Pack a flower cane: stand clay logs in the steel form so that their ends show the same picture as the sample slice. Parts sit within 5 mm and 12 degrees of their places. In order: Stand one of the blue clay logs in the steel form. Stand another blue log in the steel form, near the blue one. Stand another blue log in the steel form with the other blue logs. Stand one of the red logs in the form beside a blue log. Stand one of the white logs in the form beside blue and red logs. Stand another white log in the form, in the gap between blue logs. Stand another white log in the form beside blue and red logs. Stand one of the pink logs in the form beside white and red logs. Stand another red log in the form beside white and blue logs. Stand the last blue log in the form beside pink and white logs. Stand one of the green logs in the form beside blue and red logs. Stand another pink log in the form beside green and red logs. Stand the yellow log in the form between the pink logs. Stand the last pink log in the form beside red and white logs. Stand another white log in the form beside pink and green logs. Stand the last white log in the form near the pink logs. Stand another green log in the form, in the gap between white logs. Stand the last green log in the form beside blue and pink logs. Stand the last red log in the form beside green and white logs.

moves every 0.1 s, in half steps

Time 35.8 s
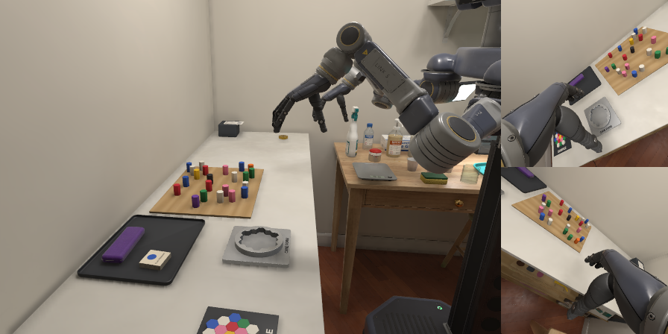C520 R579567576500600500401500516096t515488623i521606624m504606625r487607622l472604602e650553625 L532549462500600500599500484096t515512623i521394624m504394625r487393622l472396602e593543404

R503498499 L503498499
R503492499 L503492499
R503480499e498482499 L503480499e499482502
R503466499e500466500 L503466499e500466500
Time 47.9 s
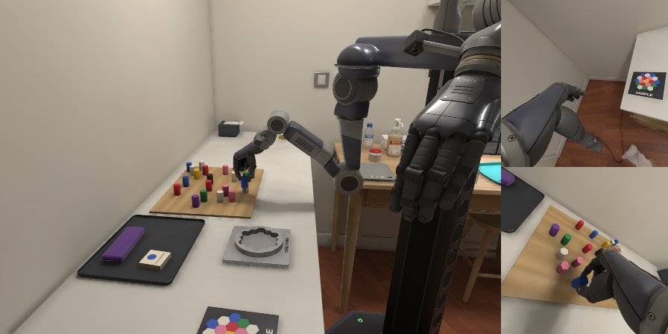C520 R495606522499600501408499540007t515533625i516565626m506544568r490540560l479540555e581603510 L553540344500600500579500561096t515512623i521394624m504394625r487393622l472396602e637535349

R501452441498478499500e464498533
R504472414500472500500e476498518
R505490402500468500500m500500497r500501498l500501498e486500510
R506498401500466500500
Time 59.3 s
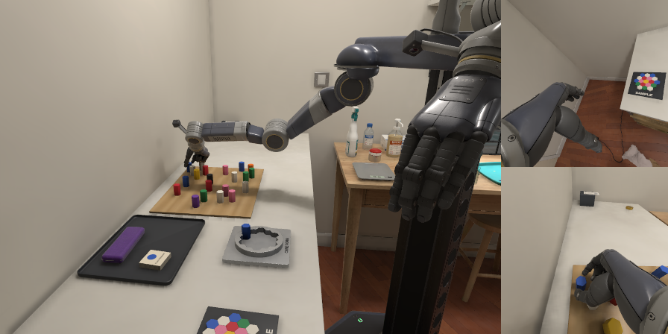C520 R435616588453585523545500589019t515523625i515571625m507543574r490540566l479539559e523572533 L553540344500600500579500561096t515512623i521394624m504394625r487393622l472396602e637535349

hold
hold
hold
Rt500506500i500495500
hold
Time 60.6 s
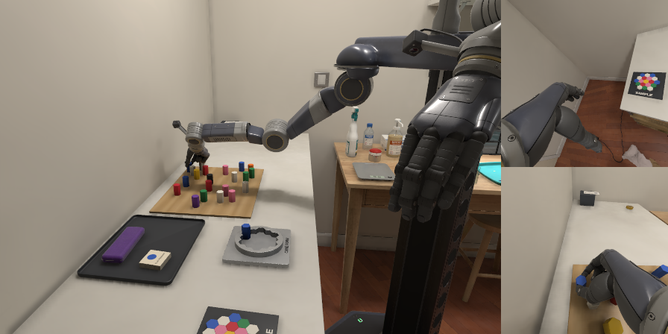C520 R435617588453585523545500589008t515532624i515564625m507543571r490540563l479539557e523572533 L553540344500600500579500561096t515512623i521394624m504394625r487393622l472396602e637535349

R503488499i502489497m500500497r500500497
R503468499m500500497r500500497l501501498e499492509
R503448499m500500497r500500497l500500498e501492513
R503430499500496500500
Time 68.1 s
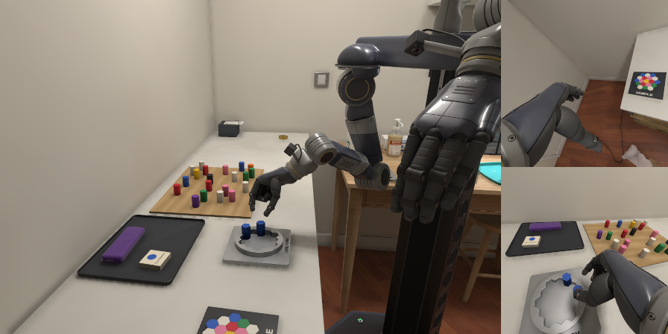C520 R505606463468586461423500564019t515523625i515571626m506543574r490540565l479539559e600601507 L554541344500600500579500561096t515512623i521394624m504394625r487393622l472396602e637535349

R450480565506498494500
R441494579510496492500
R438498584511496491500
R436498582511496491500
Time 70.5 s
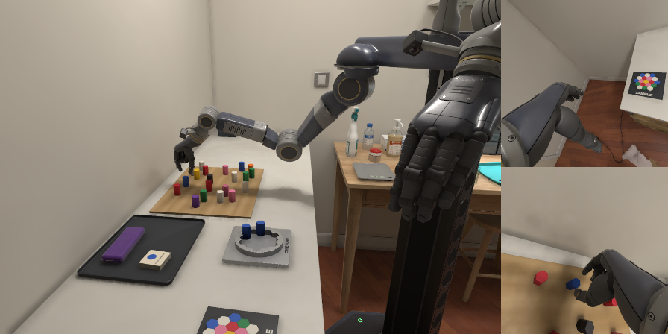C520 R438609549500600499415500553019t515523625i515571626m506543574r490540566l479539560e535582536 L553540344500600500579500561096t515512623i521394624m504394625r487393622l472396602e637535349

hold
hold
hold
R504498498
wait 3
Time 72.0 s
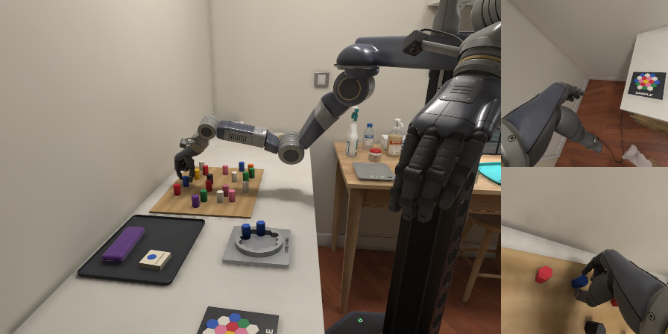C520 R438618549500600500415500553019t515523625i515571626m506543574r490540566l479539560e537584535 L553540344500600500579500561096t515512623i521394624m504394625r487393622l472396602e637535349

hold
hold
Rt500506500i500494500
hold
Rt500506500i500493500
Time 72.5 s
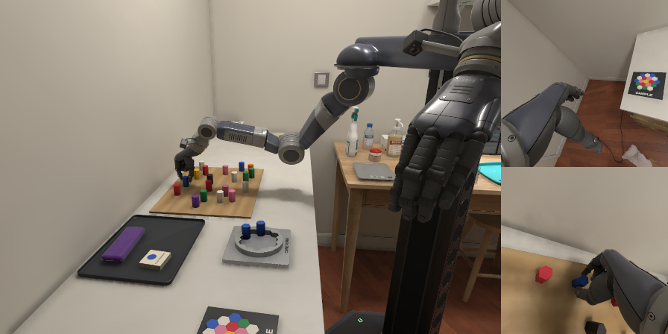C520 R438618549500600500415500553012t515528625i516566626m506543574r490540566l479539560e537584535 L553540344500600500579500561096t515512623i521394624m504394625r487393622l472396602e637535349

Rt500505500i500493500
Rt499505500i500493500
Rt500503499i500496499
Rt501507497i501492497m500500499r500501499l500500499
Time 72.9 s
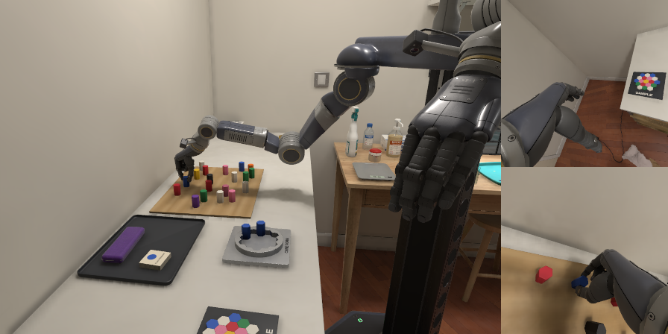C520 R438618549500600500415500553009t515529625i515563626m506543574r490540566l479539560e537584535 L553540344500600500579500561096t515512623i521394624m504394625r487393622l472396602e637535349

Rt501512496i502489496m500500497r500500497l501500497
R502488501t501513496i502488496
R503468499m500500497r500500497l501501497
R503444499m500500497r500500497l501501497
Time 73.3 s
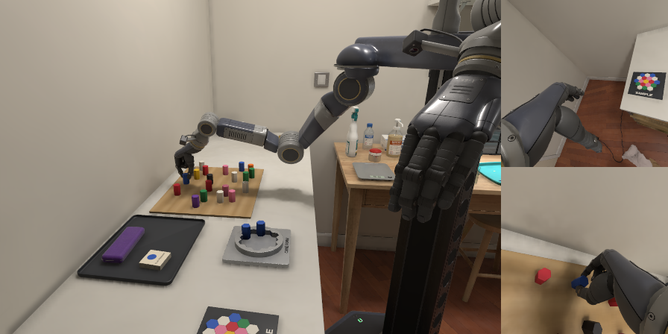C520 R438613549500600500415500553008t515530624i516562626m506544571r490540562l479539556e537584535 L553540344500600500579500561096t515512623i521394624m504394625r487393622l472396602e637535349

R504426498500496500500m500500497r500500497e485478516
R515432477500490500500
R533454443500486500500t501512497m500500497r500500497l500500498
R546478415500482500500
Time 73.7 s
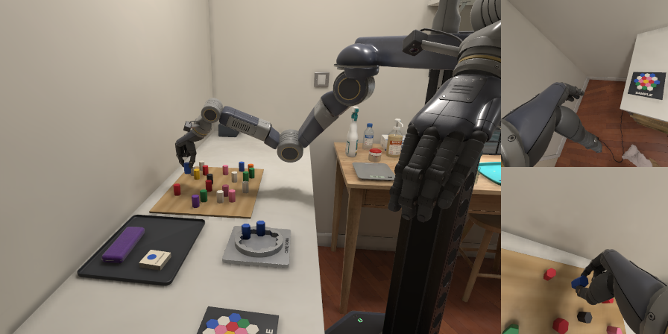C520 R442601541499600500411500547008t515530624i516562626m506544567r491540559l479540553e536583536 L553540344500600500579500561096t515512623i521394624m504394625r487393622l472396602e637535349

R552490407500478500500
R553498405498476499500m500500497r499501499l500501498e529528481
R553500405498476499500e527524482
R554500407498476499500e523524479
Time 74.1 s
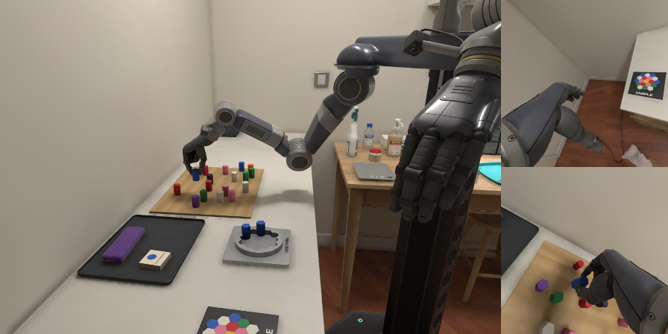C520 R454601520499600500405499530008t515530624i516562626m506544564r490541557l479541551e543589531 L553541344500600500579500561096t515512623i521394624m504394625r487393622l472396602e637535349

R554500404499474497500m500501498r500501499l500501499e522522478
R554500404501474498500e520518477
R553500405500474500500e519516479
R553500405498474499500r500502499
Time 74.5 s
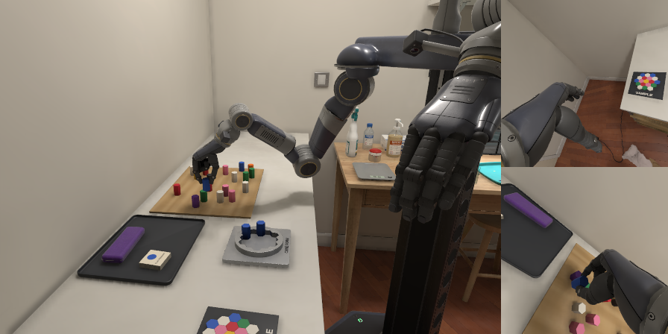C520 R465601499500600500401500511009t515530624i516562626m506545562r490541556l478542551e548594527 L553541344500600500579500561096t515512623i521394624m504394625r487393622l472396602e637535349

R553498405498472499500
R552498407498472499500
R553500408498474499500
R552500407500476500500e498502484
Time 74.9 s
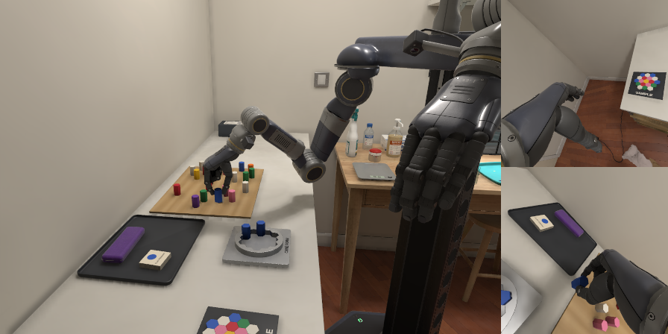C520 R477601478500600500400500490009t515530624i516562626m506545562r490543556l478542551e550597521 L553541344500600500579500561096t515512623i521394624m504394625r487393622l472396602e637535349

R552498407500476500500e492498487
R552498407500476500500
R552500407498476499500
R552502410498478499500
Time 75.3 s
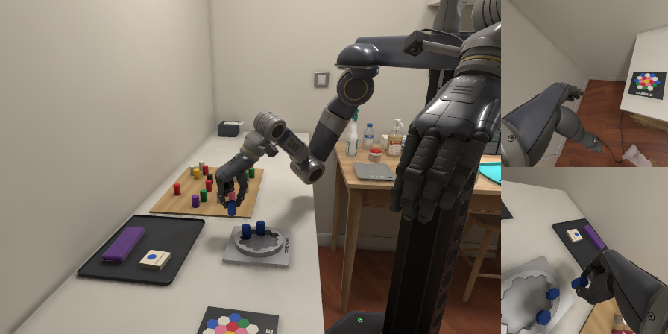C520 R488601457500600500404500473009t515530624i516562626m506545562r490543556l478542551e549596517 L553541344500600500579500561096t515512623i521394624m504394625r487393622l472396602e637535349

R550502413500482500500
R538514432500486500500
R525536459498490499500e511506495
R512544482498494499500
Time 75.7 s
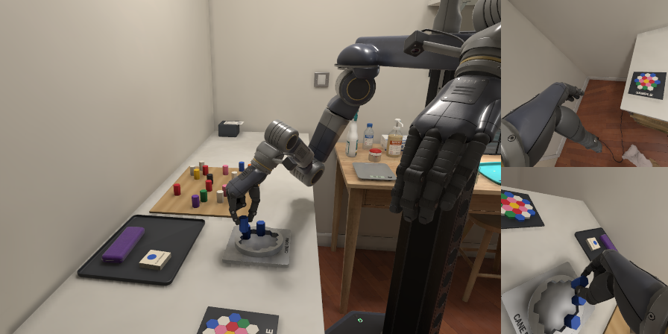C520 R495606444501600500407501463009t515530624i516562626m506545562r490543556l478542551e548596513 L553541344500600500579500561096t515512623i521394624m504394625r487393622l472396602e637535349

R505534496
R502520501
hold
hold
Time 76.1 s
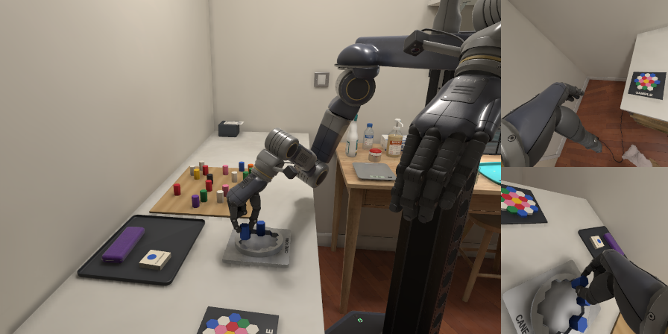C520 R495610443501600500407501463009t515530624i516562626m506545562r490543556l478542551e551598514 L553541344500600500579500561096t515512623i521394624m504394625r487393622l472396602e637535349

hold
hold
R501500503
R499500504
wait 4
Rt502512497
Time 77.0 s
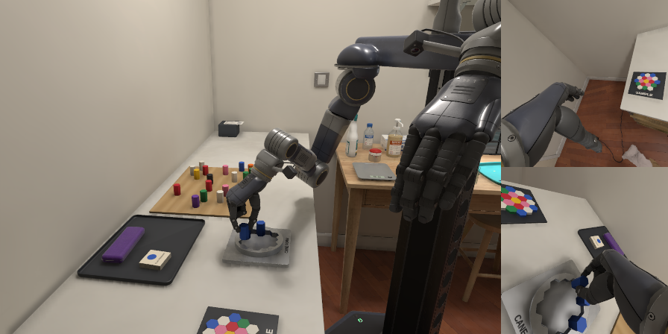C520 R495610444501600500407500463009t515530624i516562626m506545562r490543556l478542551e551598514 L553541344500600500579500561096t515512623i521394624m504394625r487393622l472396602e637535349

hold
hold
R502504501501502503500
R501510498501504506500
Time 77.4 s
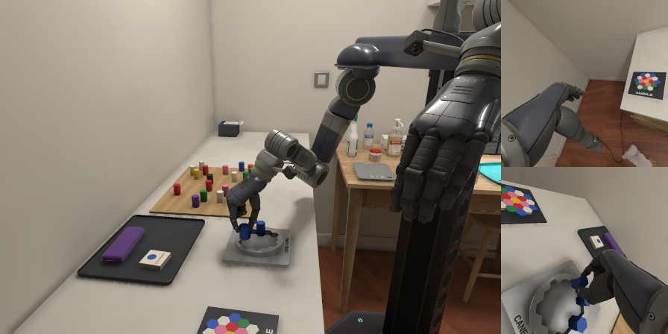C520 R495611444500600500407500464009t516530624i516562626m506545562r490543556l478542551e552598514 L553541344500600500579500561096t515512623i521394624m504394625r487393622l472396602e637535349

R503514499
R502514501
R501512503
R501508503
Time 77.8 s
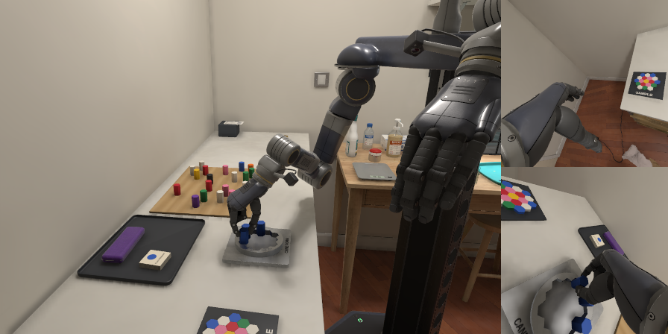C520 R495614443498600500406499465009t516530624i516562626m506545562r490543556l478542551e555599514 L553541344500600500579500561096t515512623i521394624m504394625r487393622l472396602e637535349

R499510502
R497512501
R497510501
R499504502
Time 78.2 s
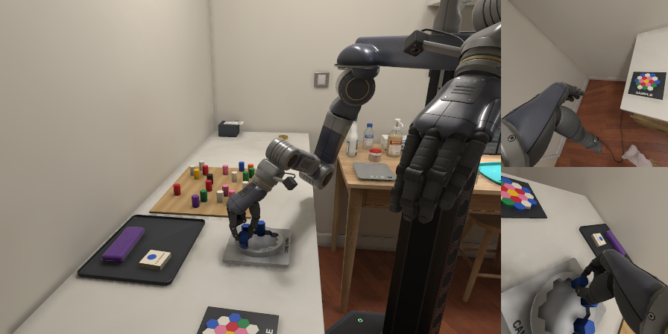C520 R494616443498600501406499465009t516530624i516562626m506545562r490543556l478542551e556600514 L553541344500600500579500561096t515512623i521394624m504394625r487393622l472396602e637535349

hold
hold
Rt501509498i501492498
R502500501t500503499i500497499
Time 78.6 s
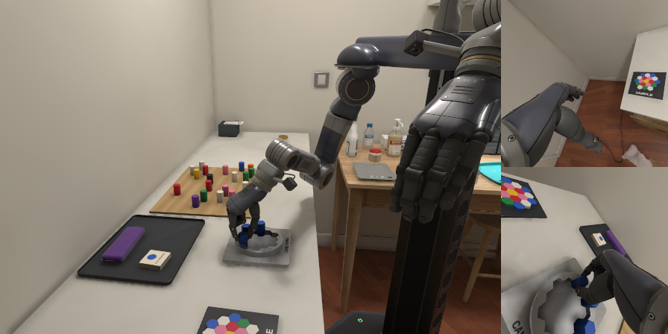C520 R494616443498600500406498465009t516530624i515562626m506545562r490543556l478542551e556600514 L553541344500600500579500561096t515512623i521394624m504394625r487393622l472396602e637535349

Rt500499500i500501500
Rt500498500i500502500
Rt500497500i500503500
Rt500496500i500504500
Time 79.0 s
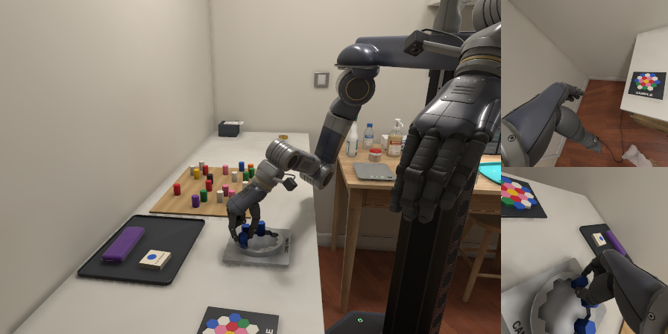C520 R494617443498600500406498465013t515527625i515565626m506545562r490543556l478542551e556600514 L553541344500600500579500561096t515512623i521394624m504394625r487393622l472396602e637535349

Rt500495500i500506500m500499505r500498504l500499503
Rm500499506r500499504
Rm500500506r500498507l501498506
Rm500500506l500499503
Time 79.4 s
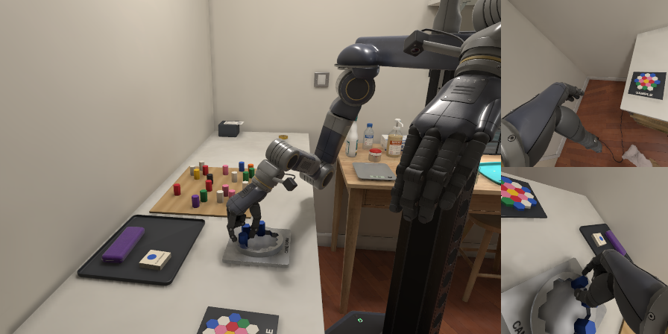C520 R494617443498600500406498465020t515523624i515571626m506544569r490541562l479540555e556600514 L553541344500600500579500561096t515512623i521394624m504394625r487393622l472396602e637535349

R501496503m500500506r500500504
R501480503m500500502r500500502l500500502
R499460504m500500502r500500502
R497446515500504500500
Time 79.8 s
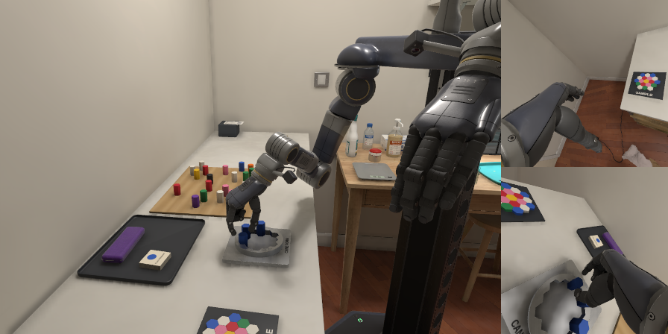C520 R494611444498600500406498465020t515523624i515571626m507544573r490541565l478539558e553599514 L553541344500600500579500561096t515512623i521394624m504394625r487393622l472396602e637535349

R493446529498510499500r500500501l500500502
R483464558497516498500e495496516
R474486586494522498500e523506523
R473498599494528498500m500500501
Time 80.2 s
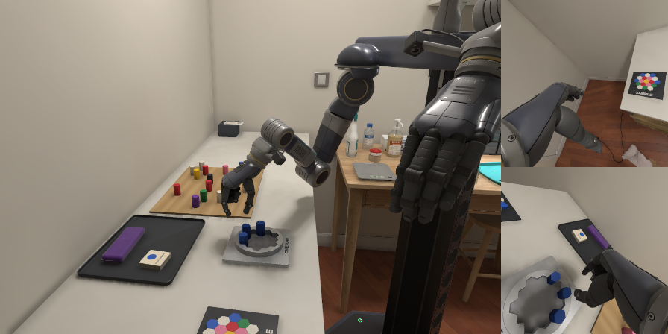C520 R490605458499600497402498479020t515523624i515571626m507544574r490541566l478539559e553598516 L553541344500600500579500561096t515512623i521394624m504394625r487393622l472396602e637535349

R473498602496530499500l501500500
R473498599496530499500
R471500598494532498500
R471500598494532498500
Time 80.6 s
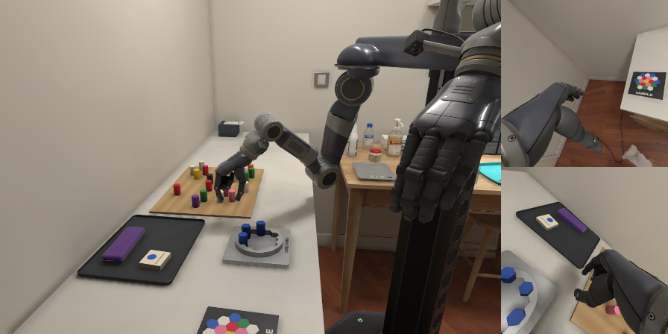C520 R483604480499600493400499503020t515523624i515571626m507543574r490541566l479539559e561601518 L553541344500600500579500561096t515512623i521394624m504394625r487393622l472396602e637535349

R474500598494532501500
R475500596494534501500e509500511
R474500593494534501500
R474498593494534501500
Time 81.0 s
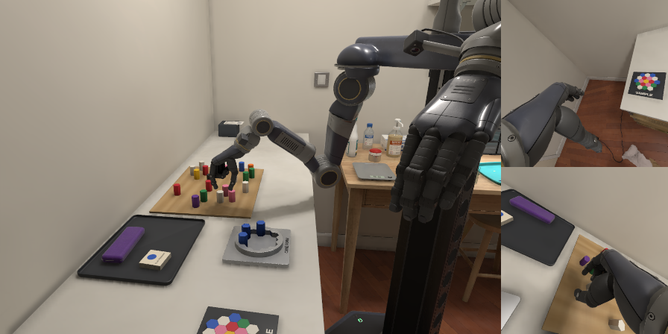C520 R477605500496599488404499528020t515523624i515571626m507543574r490541566l479539559e564601519 L553540344500600500579500561096t515512623i521394624m504394625r487393622l472396602e637535349

R475500592494534501500
R475500592495534504500
R475498592495534504500
R475498592495534504500
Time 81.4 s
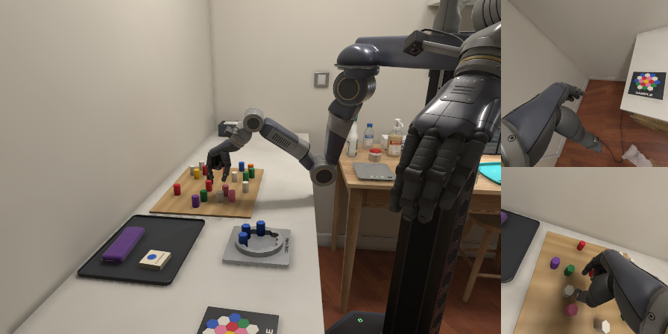C520 R471604520491599485414500552020t515523624i515571626m507543574r490541566l479539559e562600522 L553541344500600500579500561096t515512623i521394624m504394625r487393622l472396602e637535349

R475500592495534504500e485490523
R476500594495532504500
R475498596495532504500
R475498596497534505500
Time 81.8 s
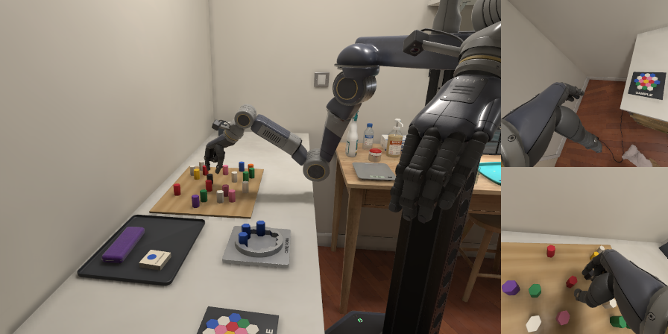C520 R465605541485598484430500571020t515523624i515571626m507543574r490541566l479539559e558598527 L553540344500600500579500561096t515512623i521394624m504394625r487393622l472396602e637535349

R475498596496534507500
R475500596496532507500
R475498596497530505500e475480531
R474498593499526504500e474476533
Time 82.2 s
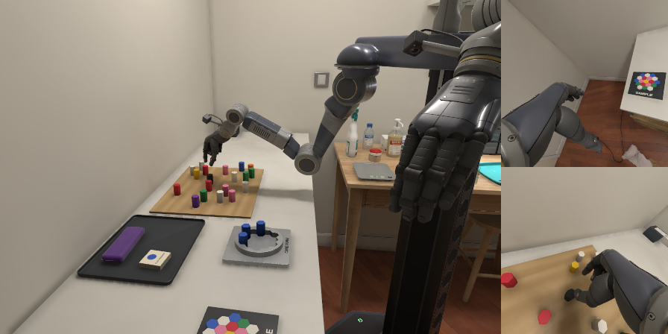C520 R458605563477596486449501586020t515523624i515571626m507543574r490541566l479539559e552594532 L553541344500600500579500561096t515512623i521394624m504394625r487393622l472396602e637535349

R476500587499524504500e474476528
R482504574499520504500
R487510556499516504500
R492518533501510503500
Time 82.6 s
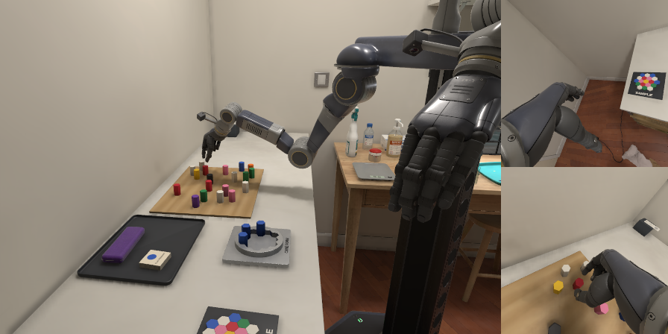C520 R454607577473596488461500592020t515523624i515571626m507543574r490541566l479539559e548589537 L553540344500600500579500561096t515512623i521394624m504394625r487393622l472396602e637535349

R497520515
R502514504
hold
hold
hold
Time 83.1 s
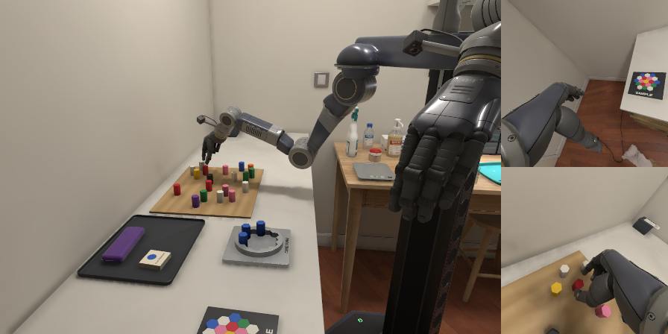C520 R454609578473596489462500592020t515523624i515571626m507543574r490541566l479539559e548590537 L553540344500600500579500561096t515512623i521394624m504394625r487393622l472396602e637535349

hold
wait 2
R502498497
hold
R503498499
